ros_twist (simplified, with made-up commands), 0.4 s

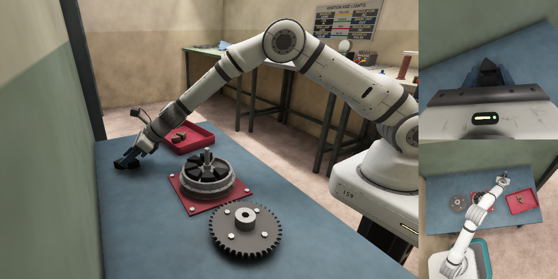R 696 -506 33, 69 -33 -65, -43 -90 0, 47. Camera 790 213 425, -45 -78 -44, -86 51 -1

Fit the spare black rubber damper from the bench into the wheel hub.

twist: {linear: {x: 0.002, y: 0.000, z: -0.004}, angular: {x: 0.00, y: 0.00, z: 0.00}}
gripper: {position: 0.023}
